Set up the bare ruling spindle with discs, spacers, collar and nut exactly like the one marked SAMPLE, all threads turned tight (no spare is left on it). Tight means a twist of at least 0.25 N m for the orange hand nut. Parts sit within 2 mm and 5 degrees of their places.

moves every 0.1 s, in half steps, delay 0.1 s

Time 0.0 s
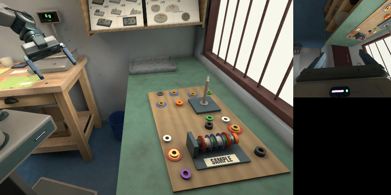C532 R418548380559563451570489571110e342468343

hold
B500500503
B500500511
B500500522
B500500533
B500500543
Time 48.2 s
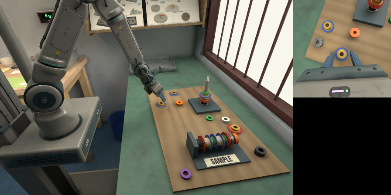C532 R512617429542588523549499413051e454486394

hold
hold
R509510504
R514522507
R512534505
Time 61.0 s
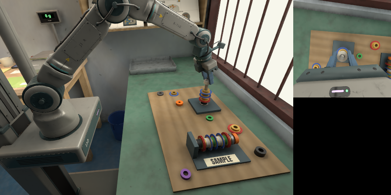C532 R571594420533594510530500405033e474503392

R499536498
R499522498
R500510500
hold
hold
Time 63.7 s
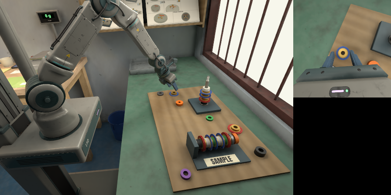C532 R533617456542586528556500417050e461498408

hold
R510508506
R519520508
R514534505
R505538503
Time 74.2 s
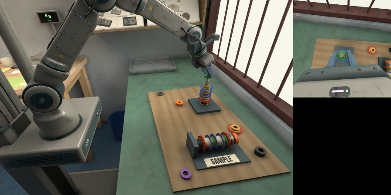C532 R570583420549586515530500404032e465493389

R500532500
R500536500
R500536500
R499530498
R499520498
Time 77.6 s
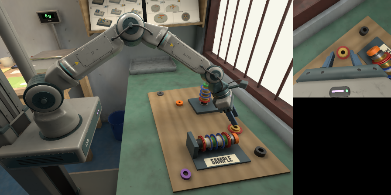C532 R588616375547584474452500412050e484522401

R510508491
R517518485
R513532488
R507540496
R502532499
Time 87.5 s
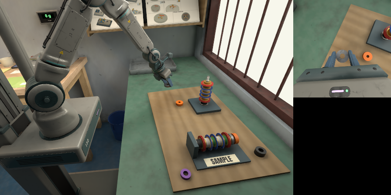C532 R529604448541587527556500417040e454488400

R576432449500518500500
R577436447500516500500
R576440445500516500500
R580444444500518500500
R582448443499518498500
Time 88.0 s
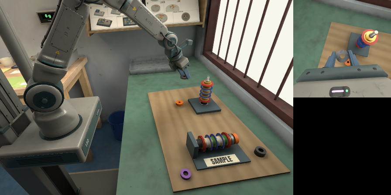C532 R548588436544587521543500410040e455486394

R582456443499516498500
R580464442500516500500
R568476453500512500500
R549490466e524520498
R525496483499502498500
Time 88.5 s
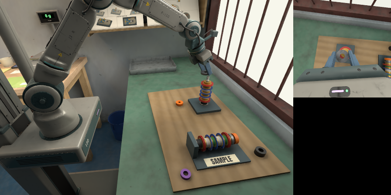C532 R570579421546588515530500405040e464492391

R507496494
R499498498
hold
R500502500
R500508500
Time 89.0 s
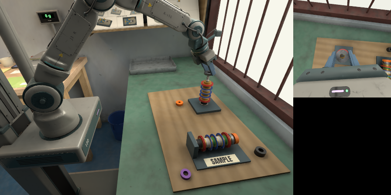C532 R571579420547587514530500405040e464492391

R500518500
R502524499
R500526500
R498526501
R500524500
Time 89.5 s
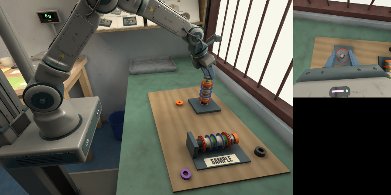C532 R571584420547587514530500405040e466494392

R500520500
R500516500
hold
hold
hold
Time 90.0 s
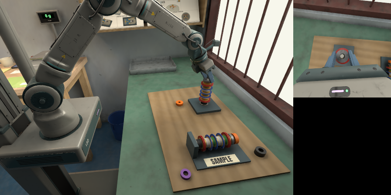C532 R571589420547587514530500405040e467496392

R500500500500500500516
hold
hold
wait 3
R476500494499498502500
R454504489497494505500
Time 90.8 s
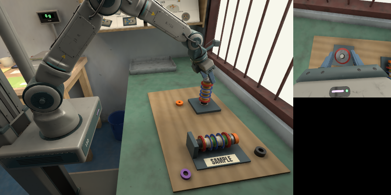C532 R570589420547587514530500405056e466495392

R442510492494486510500
R441520497490476515500
R441532503486472518500
R443536505487472520500
R449542509487472520500
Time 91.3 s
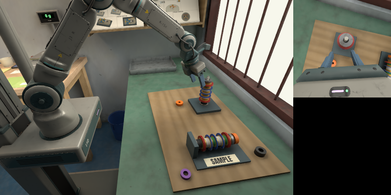C532 R556593419535593514545497411056e464491389

R456546512486472518500
R458548515486472518500
R461550516487474520500
R465552517487472520500
R467554517486472518500
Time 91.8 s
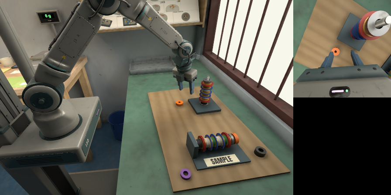C532 R543607423513599508569497428056e469497392

R474548513488476516500
R480540511490480515500
R489524507494488510500
hold
hold
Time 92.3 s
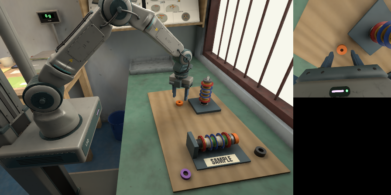C532 R537617426500600500581500442056e474504396

hold
hold
R500516500
R500532500
R500542500
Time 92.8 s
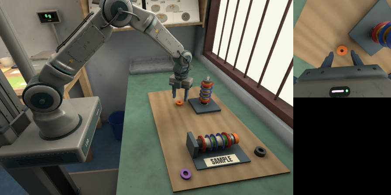C532 R537619425500600500581500442056e474504396

R500538500
R500528500
R500514500
R500506500
hold
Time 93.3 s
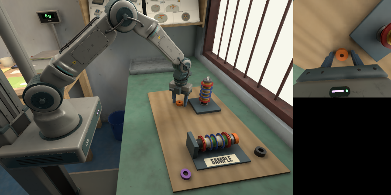C532 R537627426500600500581500442056e477509397

hold
R500500500500500500460
R500500500500500500460
R500500500500500500461
hold
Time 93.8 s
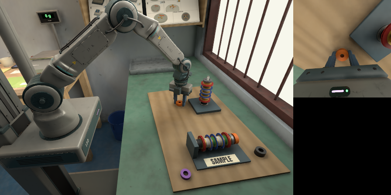C532 R537627426500600500581500442039e477509397

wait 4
R500474500500496500500
R502448499500492500500
R505424497500482500500
R511412495500470500500
R517406495500464500500
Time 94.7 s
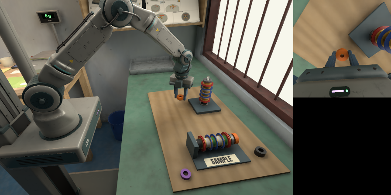C532 R538614425500600500587500451039e474504395

R523406494500464500500
R533410493500464500500
R543416491500464500500
R555424488500466500500
R565434487500466500500
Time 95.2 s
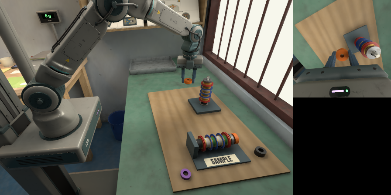C532 R547590424500600500599500483039e472499388

R576448484498466501500
R581462485500466500500
R571480488499476498500
R553494490499486498500
R528500497
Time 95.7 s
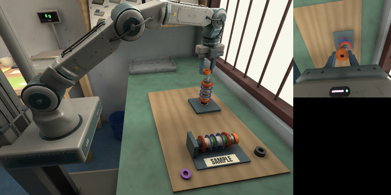C532 R568579420500600500599500512039e485517389

R508500500500498500500
hold
hold
hold
hold
R500510500
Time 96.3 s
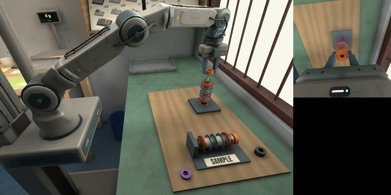C532 R569579420500600500599500513039e486519389

R500520500
R499522498
R499518498
R500516500
R500516500
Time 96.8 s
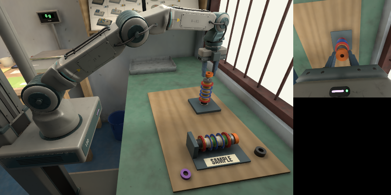C532 R569584420500600500599500513039e486519389

R500510500
hold
hold
R500502500499546498500
R502502499500592500500
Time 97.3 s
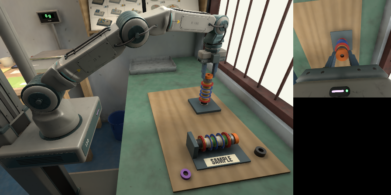C532 R569585420500600500599500513039e487519389

R502502499502608499500
R501502498501610498500
R501502498500610500500
R501502498500610500500
R501502498500610500500
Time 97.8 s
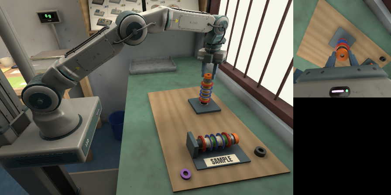C532 R569585420500600500567500426039e485519392

R501502498502610499500
R499502498502610499500
R499502498502610501500
R499502498502610501500
R499502498502610499500
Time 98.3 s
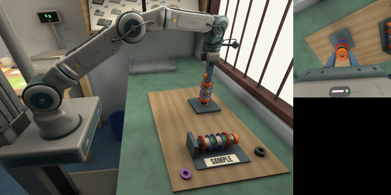C532 R569585420500600499470499405039e484519396

R499502498502610499500
R499502498502610499500
R499502498502608499500
R499502498502608499500
R499502498502610499500
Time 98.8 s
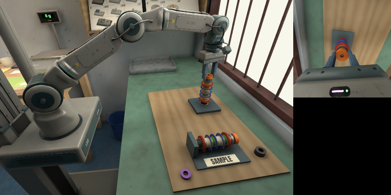C532 R569585419499600500403499477039e483520399

R499502498502610499500
R499502498500610500500
R500502500500602500500
R500502500500564500500
R499502498500522500500
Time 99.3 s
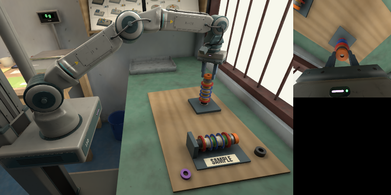C532 R569585419500600500430500571039e482520403

hold
hold
R499502498500500500512
hold
hold
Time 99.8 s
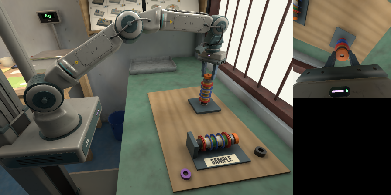C532 R569585419500600500438500578051e482520403

hold
R501498502500476500500
R500498500500434500500
R500500500500408500500
R500500500499400498500
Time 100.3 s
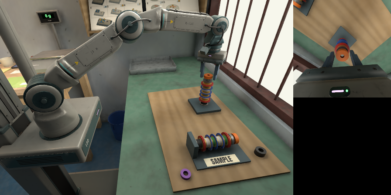C532 R569586419500600500416500554051e482520402

R500500500499398498500
R500498500498398501500
R500500500498398501500
R500500500500398500500
R500498500500398500500
